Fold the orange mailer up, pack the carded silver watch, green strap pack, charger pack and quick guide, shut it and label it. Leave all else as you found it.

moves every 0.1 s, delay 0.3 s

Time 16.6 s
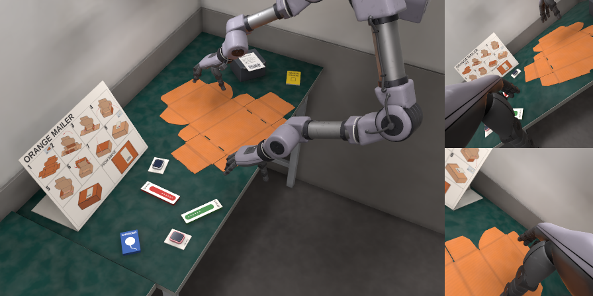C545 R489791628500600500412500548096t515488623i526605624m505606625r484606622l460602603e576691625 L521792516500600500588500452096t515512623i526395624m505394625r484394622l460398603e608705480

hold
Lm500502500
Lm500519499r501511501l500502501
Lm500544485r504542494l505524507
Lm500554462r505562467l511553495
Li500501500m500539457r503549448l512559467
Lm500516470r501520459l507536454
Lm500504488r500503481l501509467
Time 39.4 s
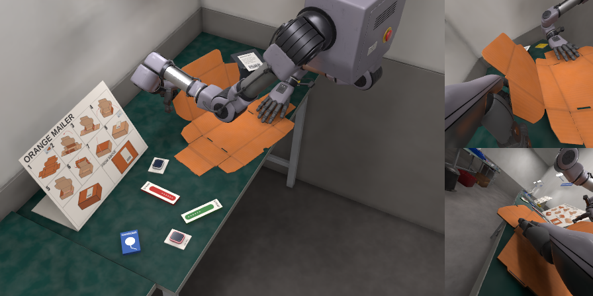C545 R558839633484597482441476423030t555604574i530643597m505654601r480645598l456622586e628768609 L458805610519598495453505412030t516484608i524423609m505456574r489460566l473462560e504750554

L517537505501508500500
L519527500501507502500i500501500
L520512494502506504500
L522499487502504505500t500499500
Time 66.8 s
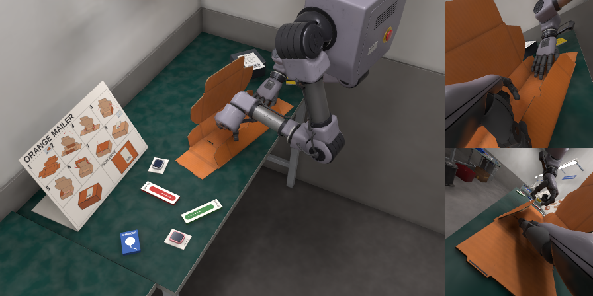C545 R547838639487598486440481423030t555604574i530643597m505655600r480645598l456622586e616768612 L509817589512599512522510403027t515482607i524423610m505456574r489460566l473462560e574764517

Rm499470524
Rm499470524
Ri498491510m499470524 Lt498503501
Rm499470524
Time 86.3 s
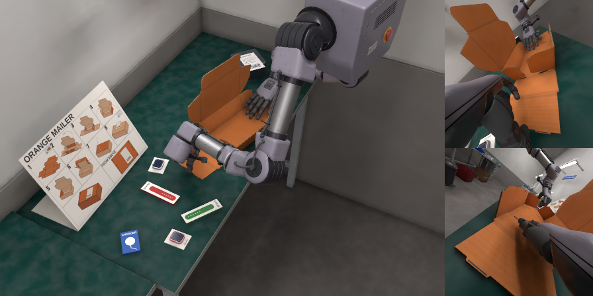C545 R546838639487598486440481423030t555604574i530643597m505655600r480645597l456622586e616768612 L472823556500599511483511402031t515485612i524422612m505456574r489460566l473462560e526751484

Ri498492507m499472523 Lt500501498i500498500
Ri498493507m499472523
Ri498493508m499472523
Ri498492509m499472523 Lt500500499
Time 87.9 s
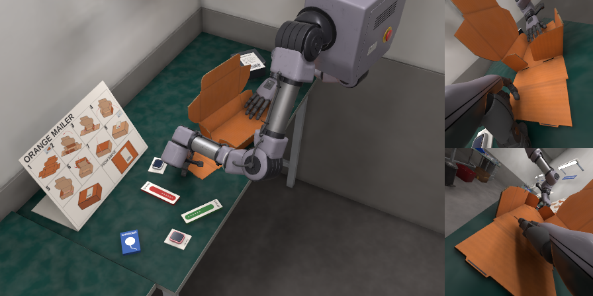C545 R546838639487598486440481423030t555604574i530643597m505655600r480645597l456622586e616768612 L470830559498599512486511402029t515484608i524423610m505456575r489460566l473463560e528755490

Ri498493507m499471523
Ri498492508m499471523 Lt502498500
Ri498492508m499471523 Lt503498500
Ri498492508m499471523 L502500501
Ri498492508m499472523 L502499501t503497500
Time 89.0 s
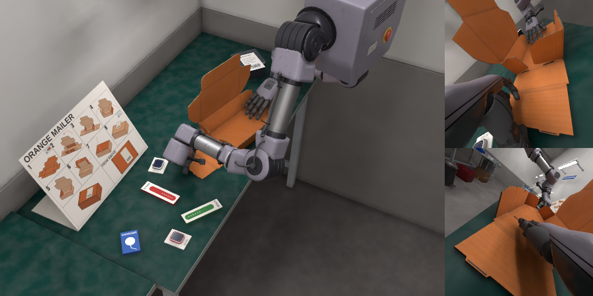C545 R546838639487598486440481423030t555604574i530643597m505655600r480645597l456622586e616768612 L471828560498599511485511402031t514485609i524423610m505456575r489460566l473463560e529755489

Ri498492509m499472523 L504486503
Ri498492509m499472523r500497503 L505487503t504497498
Ri498492509m499472523r500496504 L504491503
Ri498492508m499472523
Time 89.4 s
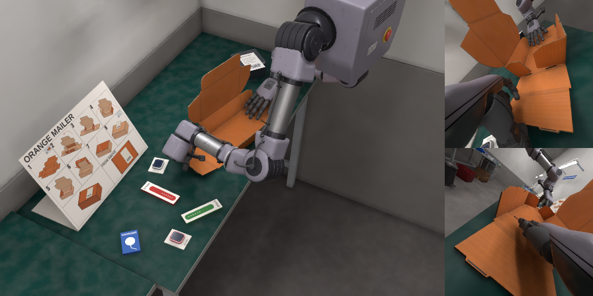C545 R546838639487598486440481422030t555604574i530644597m505655600r480645598l456622586e616768612 L471823560498599511485511402029t515484609i524423610m505456575r489460566l473463560e528753487

Ri498491508m499472523r500497503 L502499501
Ri498491508m499472523
Ri498492508m499472523 Lt502499500
Ri498491509m499472523
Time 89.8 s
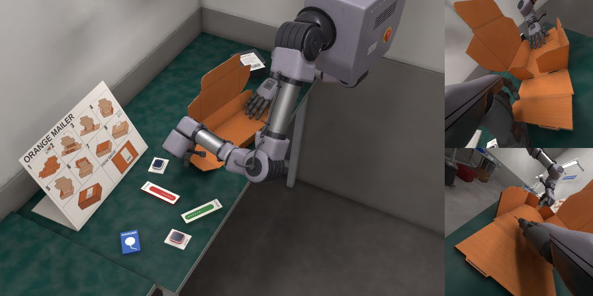C545 R546838639487598486440481422030t555604574i530643597m505655600r480645597l456622586e616768612 L471820561498599511485511402028t516483608i524423610m505456575r489460566l473463560e528753486

Ri498491509m499472523 L503497501t502500500
Ri498491509m499472523 L505490503t502499500
Ri498491509m499472523 L507482506501501499500
Ri498491510m499472523 L510478508502503497500t502499500
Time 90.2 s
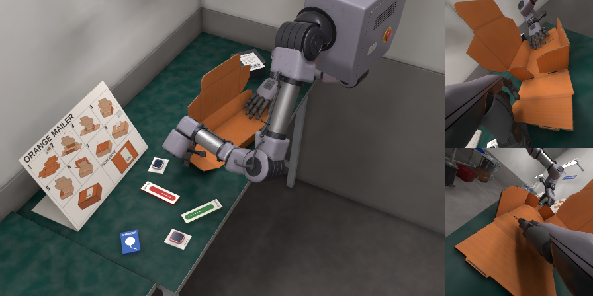C545 R546838639487598486440481423030t555604574i530643597m505655600r480645597l456622586e616768612 L471820561498599512485511402029t516484608i524423610m505456575r489460566l473463560e528752485

Ri498491510m499472523 L512476510502504496500
Ri498491509m499472523 L514475512503505497500
Ri498491509m499472523 L516476513504506498500
Ri498491509m499472523r500497504 L517478514504507498500t501499500
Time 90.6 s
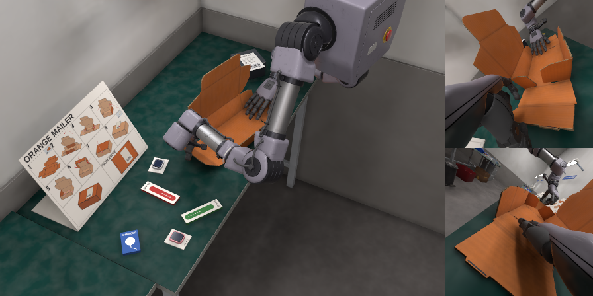C545 R546838639487598486440481423030t555604574i530643597m505655600r480645597l456622586e616768612 L475811564501599513482513403029t516484608i524423610m505456575r489460566l473463560e527750483

Ri498491509m499472523 L517480515504507498500
Ri498491509m499472523 L518482516504508498500
Ri498491509m499472523 L519484518504508498500t500499500
Ri498491509m499472523 L519487519504507498500
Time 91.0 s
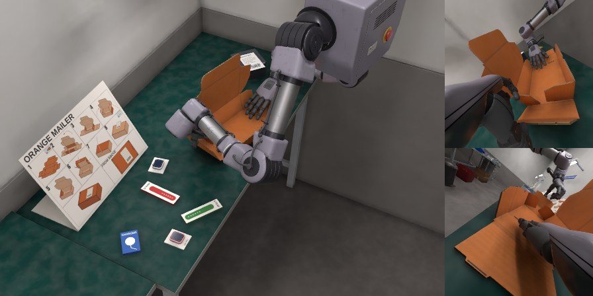C545 R546838639487598486440481423030t555604574i530643597m505655600r480645598l456622586e616768612 L482802570505598518473519406029t517484608i524423610m505456575r489460566l473463560e526750482

Ri498491509m499472523 L520489519504507498500
Ri498492509m499472523 L520492519504507499500
Ri498492509m499472523 L517494516503505499500t499499500
Ri498491509m499472523r500497503 L508498508
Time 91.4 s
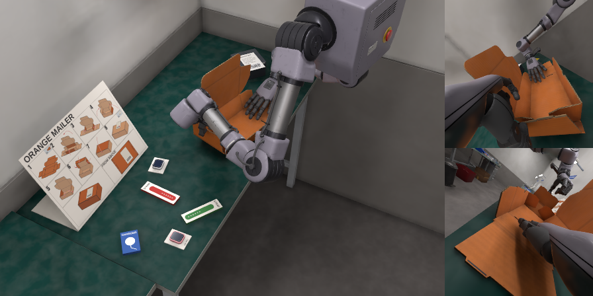C545 R546838639487598486440481423030t555604574i530643597m505654600r480645598l456622586e616768612 L491795580510597523462526411029t516484608i524423610m505456575r489460566l473463560e529754488

Ri498492508m499472523 L501500501
Ri498493508m499472523r500497502
Ri498492508m499472523
Ri498491509m499471523
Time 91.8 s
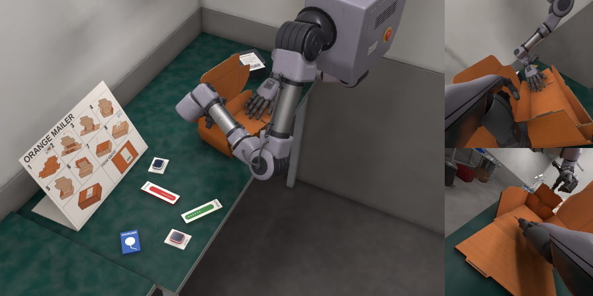C545 R546838639487598486440481423030t555604574i530643597m505654601r480645598l456622586e616768612 L495794583511596525460527413029t516484608i524423610m505456575r489460566l473463560e533758493

Ri498489510m499471523r500496504
Ri498492507m499471523
Ri498492508m499471523
Ri498492508m499472523
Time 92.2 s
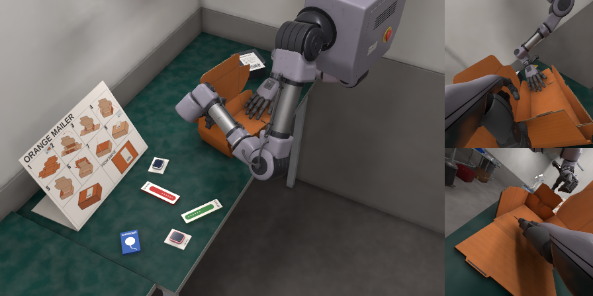C545 R546838639487598486440481423030t555604574i530643597m505654601r480644597l456622586e616768612 L495794583512596525460527413029t515484608i524423610m505456575r489460566l473463560e533758493

Ri498491508m499472523
Ri498492508m499472523
Ri498491508m499471523r500497504
Ri498491509m499471523
Ri498491509m499471523
Ri498491509m499471523r500498503
Ri498491509m499471523 L494501492500503500500
Ri498491510m499471523 L481502476500507500500
Ri498491510m499471523 L469503463501508499500
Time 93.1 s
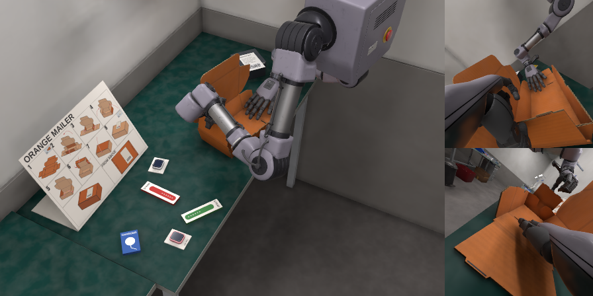C545 R546838639487598486440481423029t555604574i530643597m505654601r480644598l456622586e616768612 L495794583512596525460527413029t515484608i524423610m505456575r489460566l473463560e533758493

Ri498492509m499471523 L464504458502508499500
Ri498492508m499471523r500497503 L465505458503507498500
Ri498493508m499471523 L465507458505507497500
Ri498493507m499471523r500498502 L467508457506507495500t500501500
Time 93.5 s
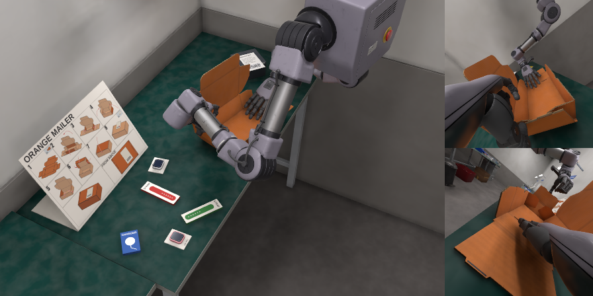C545 R546838639487598486440481423030t555604574i530643597m505654601r480645598l456622586e616768612 L484796571515596525451529418028t515483608i524423610m505456575r489460566l473463560e518747483

Ri498492508m499471523 L469510455507508495500
Ri498490509m499471523 L473512455507508494500
Ri498492508m499471523r500498502 L481516458507507494500
Ri498492508m499471523 L489516465506506494500
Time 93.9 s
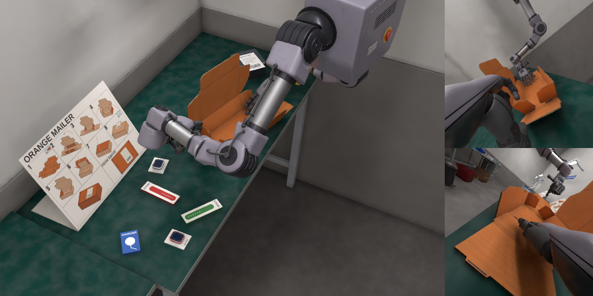C545 R546838639487598486440481423030t555604574i530643597m505654601r480645598l456622586e616768612 L471799553523592531445539427029t515484608i524423610m505456575r489460566l473463560e507739481

Ri498492508m499471523 L495511478504504496500
Ri498492508m499471523 L498505491
Ri498492508m499471523 L500502497
Ri498493508m499471523 L500501499499501500500
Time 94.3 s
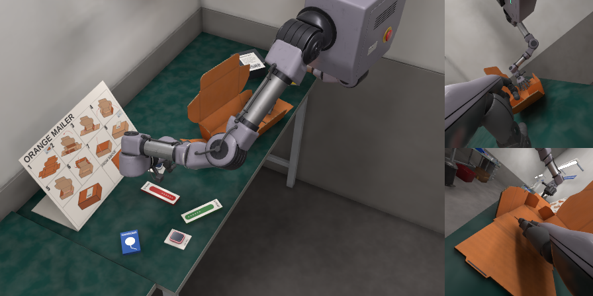C545 R546838639487598486440481423030t555604574i530643597m505654601r480645598l456622586e616768612 L465804539533586539443551436029t515484608i524423610m505456575r489460566l473463560e501740489

Ri498493508m499471523
Ri498492508m499471523 L500500499
Ri498493507m499471523 Lt500500501i500499501
Ri498493507m499471523 Lt500503506i500494508m500500509r500501504l500500501
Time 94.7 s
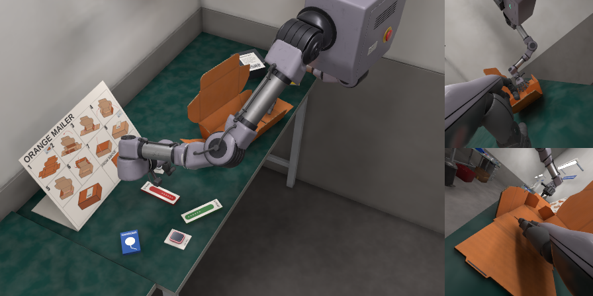C545 R546838639487598486440481423030t555604574i530643597m505654601r480645597l456622586e616768612 L465804539534586538442551436029t515484608i524423610m505456575r489460566l473463560e501741490

Ri498493507m499471523 Lt500512513i501483514m500492529r500499523l501502512
Ri498493507m499471523 Lt500523514i502480513m500464546r499475549l499492536
Ri498493507m499471523 Lt500522508i502480505m500442538r496448549l493461546
Ri498493507m499471523 Lm500449518r495438528l488440530
Ri498493507m499471523 Lt500506498m500474503r497463506l489447505
